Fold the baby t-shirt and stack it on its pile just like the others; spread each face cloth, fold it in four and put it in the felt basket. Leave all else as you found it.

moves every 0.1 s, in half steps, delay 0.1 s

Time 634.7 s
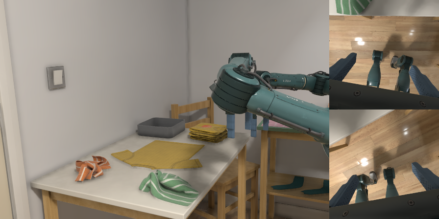C511 R593588560500600500562500578110e664544585 L559569495500600501563499577110e538525422

hold
B502499501
B508495503
B517491505
B526486508
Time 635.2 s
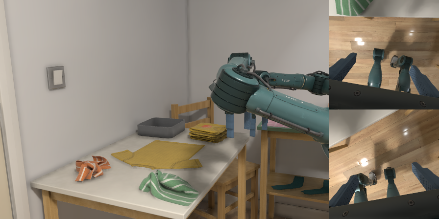C511 R591588563500600500562500579110e662544589 L558568497500600501563499578110e537525425

B534482511
B540479513
B546476515
B552473516
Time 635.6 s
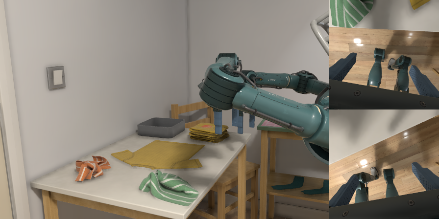C511 R581588576500600500559500581110e653544601 L550568509500600501560499580110e533525434

B556470518
B559469519
B560469520
B561468520
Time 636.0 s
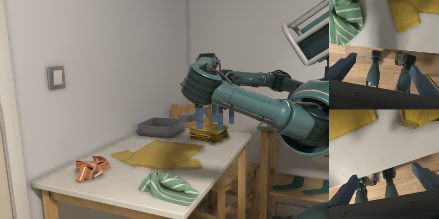C511 R564588597500600500555500584110e635544625 L536569529500600501556500583110e523525452

B561468520
B559469518
B555471517
B551473517
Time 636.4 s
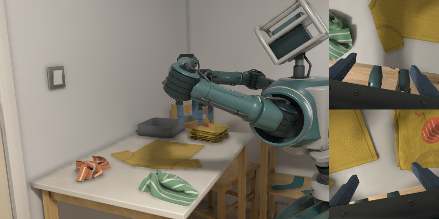C511 R544588618500600500550500587110e613544651 L520569548500600501551499586110e512525472

B546476515
B540479513
B533482511
B525486508
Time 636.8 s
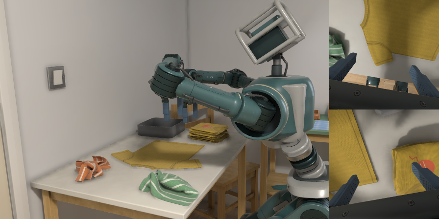C511 R528588633500600500546500589110e595544670 L507569563500600500547500588110e502525486

B517491505
B509496503
hold
hold
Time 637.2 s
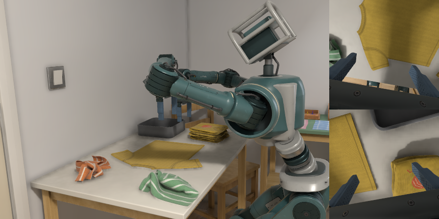C511 R523588638500600500545500589110e587544677 L503569567500600500546500589110e498525492

hold
hold
R500500500500502500496 L500500500500498500496
R500500494500508500500 L506500498500492500500
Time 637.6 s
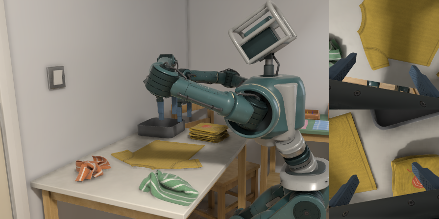C511 R523588638500600500545500589109e587544677 L503569567500600501546500589110e498525492

R502500487500516500495 L510500494500484500491
R501500483500522500500 L515502493500478500500
R503500482500524500494 L516504491500476500495
R503502482500526500500 L518506490500474500500
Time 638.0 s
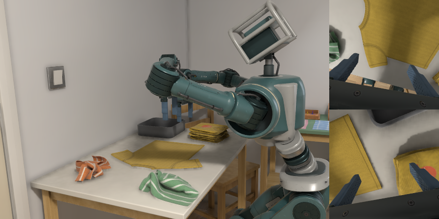C511 R523588635500600500556500583097e586543677 L506569565500600500534500594097e498524491

R504502481500528500494 L519506489500472500494
R506504479500530500500 L518508490500470500500
R508504478500530500493 L519512489500470500494
R508506478500532500500 L521514488500468500500e507492489
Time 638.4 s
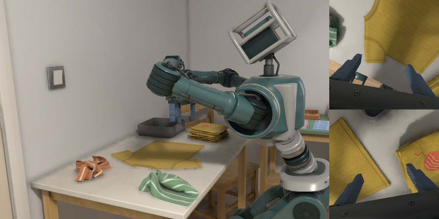C511 R524589631500600500572500569085e585543676 L510571563500600500513500599086e499524489

R508506478500532500493 L521516488500466500493e507492489
R509506477500534500500 L522518489500466500500e505496490
R511508475500534500493 L522522489500466500494e504500489
R512508477500534500500 L521524488500466500500e504500489
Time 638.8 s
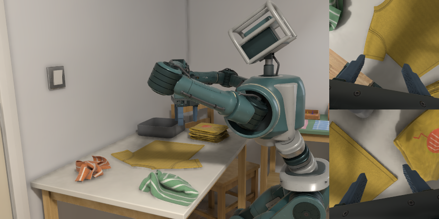C511 R526590626500600500587500549071e584543675 L514574560500600500488500599073e500523486

R515510477500536500493 L521526488500464500493e502500490
R515512477500536500500 L521528488500464500500e501502492
R513514476500536500493 L521532488500464500494e501502492
R515514477500534500500 L521534488502466499500e501504492
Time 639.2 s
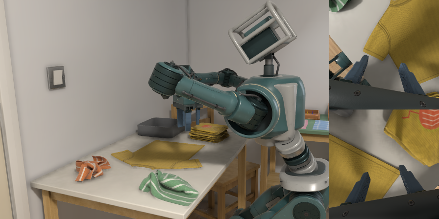C511 R529592621500600500597500524056e583542674 L519580558499600500462500592060e501523484

R515514477500534500493 L521534488499466498493e499502493
R516516479498534501500 L521536488499466498500
R516518479498534501494 L519538489500466500495
R516516481500532500500 L518536487500468500500
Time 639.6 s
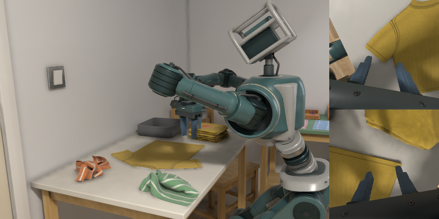C511 R533596615499600500600501495040e581543674 L524589555500600500437500577046e501524483

R514516480499532498495 L518536487500468500495
R516518481499530498500e495500497 L518536490500470500500
R516520484500528500497e495500497 L518538490500472500500
R516528484500526500500e495506497 L515546490500474500500
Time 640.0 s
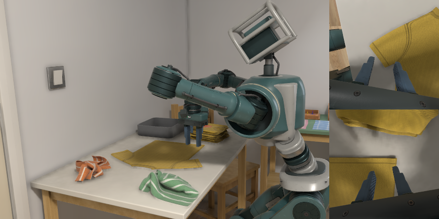C511 R536600612500600500597500476032e580543673 L527596552500600500422500563041e500525484

R514540486500526500500 L514554491500474500495
R514548486500522500500 L512558493500476500500e489518515
R514546488500520500500 L512554493500480500500e489516515
R509528492 L506534495e492514509
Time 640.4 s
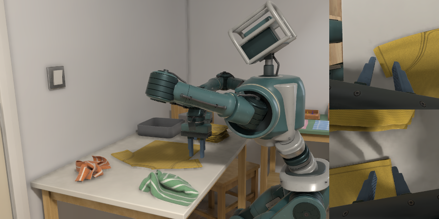C511 R539608609500600500591500458032e579546673 L530608550500600500412500547036e498529486

R503510497500504500497 Le497502500
R500500500500500500497
hold
hold
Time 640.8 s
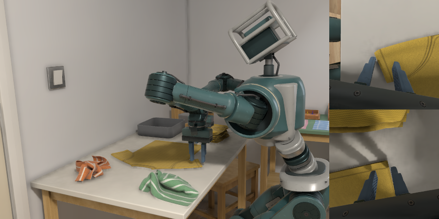C511 R540611608500600500590500455029e578548673 L530611550500600500411500545036e497530487

hold
R497504503 L500504500
R494512505 L498512501500498500500
R492518506 L496516501
R494518505 L494516502
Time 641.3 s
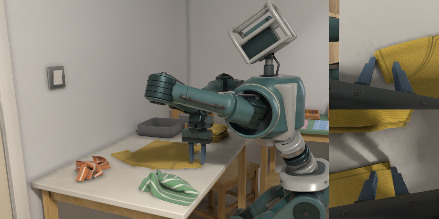C511 R539612609500600500590500455029e578548673 L530612550500600500411500545036e497531488

R495514504 L497512503
R497510503 L498510501
R500506500 L500506500
R500506500 L500506500
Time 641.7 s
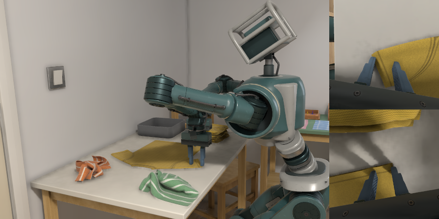C511 R538615609500600500590500456029e578550673 L529615550500600500410500545036e496533488

R500508500
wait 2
R500506500
L500506500
hold
R500504500500500500497 L500504500500500500496
hold
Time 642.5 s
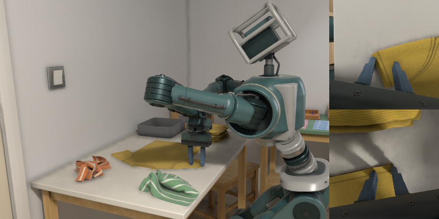C511 R538615609500600500590500455029e578550673 L529615550500600500410500545036e496533489

R500506500
R500506500499500498500
R502506499499500498496 L500504500500502500495
hold
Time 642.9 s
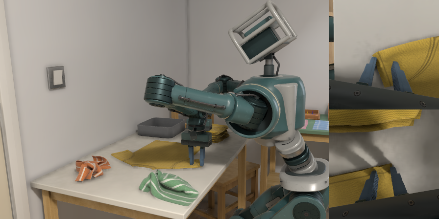C511 R538615609499600500589501455023e578550673 L529615550500600500410500545028e496533489

R503506500 L500504500500500500500
hold
R503506500499500498496 L499504498500500500495
hold
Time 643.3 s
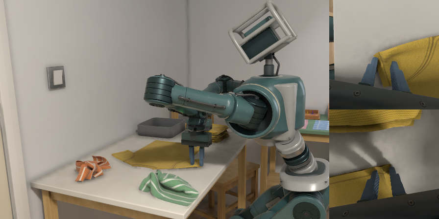C511 R538615609499600500589501455019e578550673 L530615550500600500411500545023e496533489

L500506500
hold
R502506499502500499496 L499504498500500500496
hold
hold
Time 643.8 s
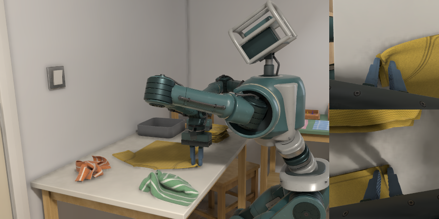C511 R538615609499600500589501455015e578550673 L529615550500600500411500545019e496533488

hold
R501506502499500498496 L500504500500500500495
hold
L500506500
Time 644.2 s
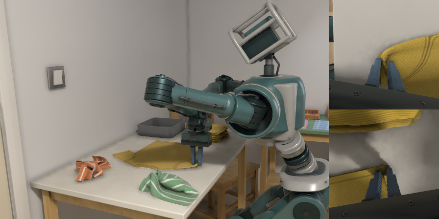C511 R538615609499600500589501455011e578550673 L529615550500600500411500545014e496533488

hold
R502506499499500498497 L499504498499500498496
hold
L500504500500500500497
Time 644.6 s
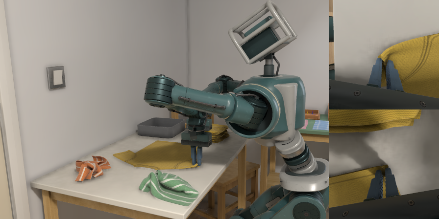C511 R538615609499600500589500455007e579550673 L529615550500600500411500545011e496533488

hold
L500506500500500500504
hold
R501506502502500499497 L499504498500500500497
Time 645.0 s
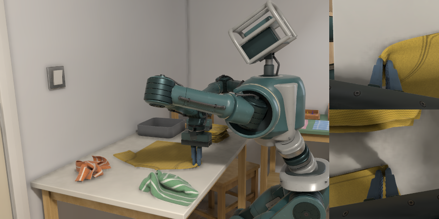C511 R538615609499600500589500455007e579550673 L529615551500600500411500545009e496533488

L500504497500500500497
hold
hold
L500506500
R502508499499500498490
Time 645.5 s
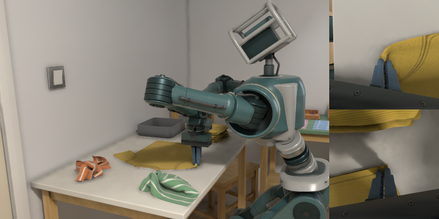C511 R538615609500600500589501455004e578550673 L529615550500600501411499545005e496533488

hold
R501506502 L500504500
hold
hold
hold
hold
L500506500
hold
hold
L500504500
hold
hold
hold
hold
L500506500
hold
hold
L500504500
hold
hold
hold
hold
L500506500
hold
hold
L500504500
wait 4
L500506500
hold
hold
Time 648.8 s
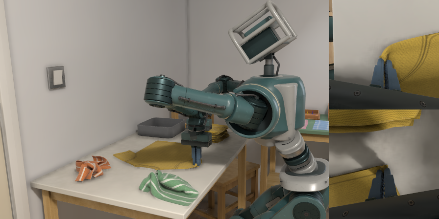C511 R538615609500600500589500455004e579551673 L529615550500600500411500545005e496533488

L500504500
hold
hold
hold
hold
L500506500
hold
hold
L500504500
hold
hold
hold
hold
L500506500
hold
hold
L500504500
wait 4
R500504500500500497500 L497496500497500497500
R498500501499500496500 L496486501
R497496503498498494500 L493480504499500496500
R497492503498500494500 L491476505498500494500
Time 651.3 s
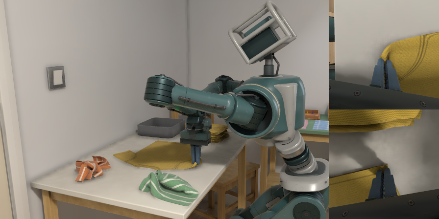C511 R538615610502600499589498455004e578551673 L529613551501600499411502545005e496533488

R494490502498500494500 L487476506498500494500
R494490502498500494500 L485474507496500495500
R494490502498500494500 L484474506496500495500
R493488504498500494500 L482474507496500493500
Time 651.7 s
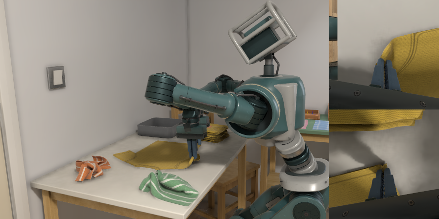C511 R537613610506600497589493455004e578550672 L526607552505600497411506545005e497531486

R491488505496500493500 L479472510496500493500
R491488505496500493500 L476470512495500491500
R491486505495500491500 L472468513495500491500
R488486505495500491500 L468466514495500491500
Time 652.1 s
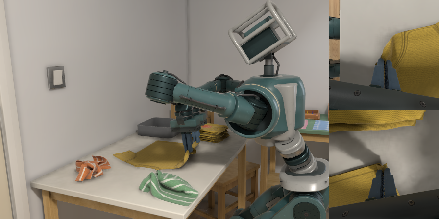C511 R535610611512599495589487456004e577550672 L521601554512599494411513544005e498530486

R488486505495500491500 L465466517495500491500
R487488506495500491500 L461468519495500491500e499490517
R487490506495500491500 L460476518495500491500e498492520
R487492506497500490500 L460482518495500491500
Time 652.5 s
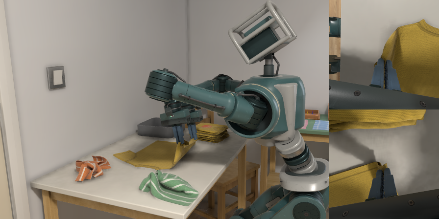C511 R532607612518598491588480456004e576549671 L514594558518598490413521544005e497528489

R490494506495500488500 L460490518495500488500
R488498505493500485500 L461496519494500487500
R488500507491500484500 L461504519491498484500
R488502507491500484500 L460510518490500482500
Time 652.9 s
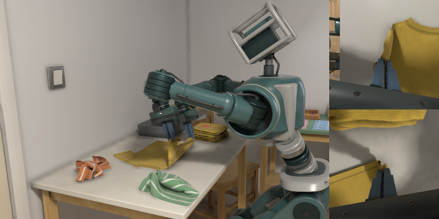C511 R529606614528595487585469457004e573550669 L505592563527595486415531543005e496529494

R488502505491500484500 L460514518491500484500
R488502505492500481500 L460516518491500484500
R490502506492500481500 L465518517491500484500
R491502505493500482500 L466520516491500484500
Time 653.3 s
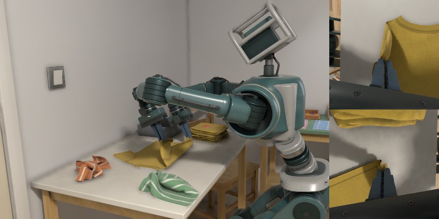C511 R527606615541589480579454460003e569553666 L496595567541589479421546540005e493536507

R494502502491500484500 L470520515491500484500
R497502503491500484500 L475520511491500484500
R498504501493500485500 L479522510493500485500
R500506500494500487500 L482524507494500487500
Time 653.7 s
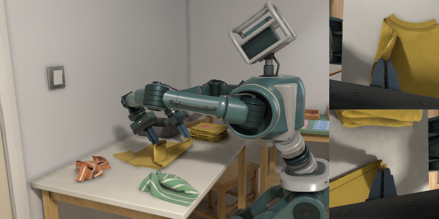C511 R526607616551583475574444463003e566555663 L490599570551582474426557537004e493541514

R502510499494500487500e491502489 L487528506494500487500
R503512500494500487500e490500488 L487530506495500488500e504528536
R502512499495500488500e490502488 L490530506494500490500
R503514497494500490500e491506489 L491528505494500490500
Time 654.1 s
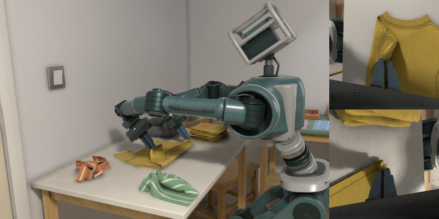C511 R526609616558576471568435466003e564557661 L487605571558576471432565534004e493548523

R504516499494500490500e492508491 L493530504495500491500
R503512500495500491500e492500491 L494526502496500493500
R502506499e495498494 L497514500
L500506500499500498500
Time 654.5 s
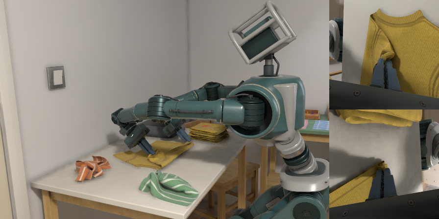C511 R527611615563571469563429468003e562558658 L486610572563571468437571532004e495554530

hold
L500500500
hold
hold
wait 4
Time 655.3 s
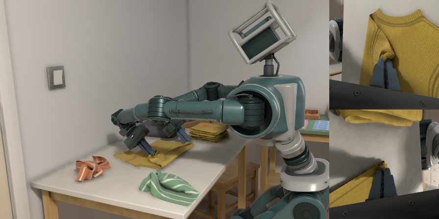C511 R527612615563571469563430468003e562557658 L486611572563571468437571531004e495555531

R500500500499500498510
R500500500499500498506 L498500501500500500507
L498498501
R498498501500500500504 L498498501500500500510
R498496501 L497496500
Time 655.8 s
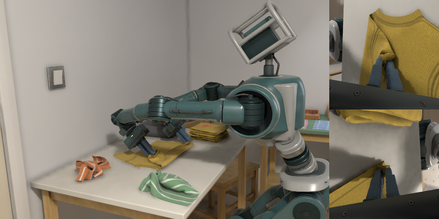C511 R527612615564570468563429469009e561558658 L486610572563571468437571531011e495555531

R497496503500500500505 L497496500
R494496502501500502500 L495494504501500502500
R493494504 L494494505501500502504
R488490505503500503500e497498497 L487492506503500503500e504488515
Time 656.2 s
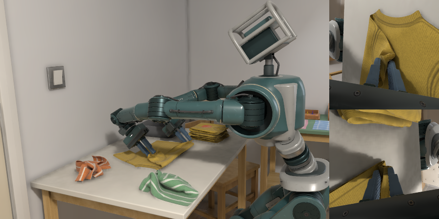C511 R526611616563571468563429468017e561557658 L485610572563571468436571531017e495555531

R484490509503500503500e494490492 L482490507e511484522
R478490511501500504500e490480488 L479486510501500504500e516478534
R473488512502500506504e489472483 L476484512501500504500e522480544
R473486512504500507500 L475484513504500507500e517488533
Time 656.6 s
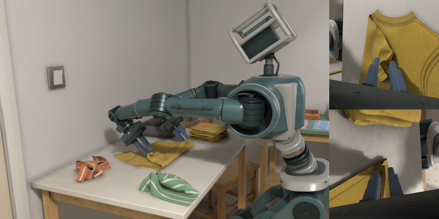C511 R522609617562573469565431468017e560555656 L482607574561573469435569532021e497551536

R473486512506500510506 L476486512507500512505e503492510
R473488515509500516500e502480499 L475488511509500516500e498482491
R473486515510500521508 L473486512510500521505
R470484515511500522500 L475484513509500524500
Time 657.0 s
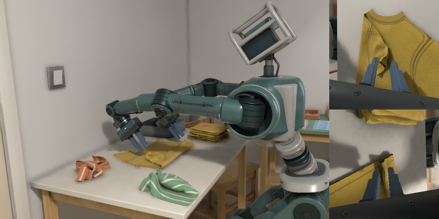C511 R517606620556579473570438465022e559551654 L476604577555579473430562535026e499549540

R469490516511500522500 L473490512511500522500
R466488516511500522500 L472488513511500522500
R468486514511500522504 L472486513510500521505
R466486516510500521500 L472486513510500521500
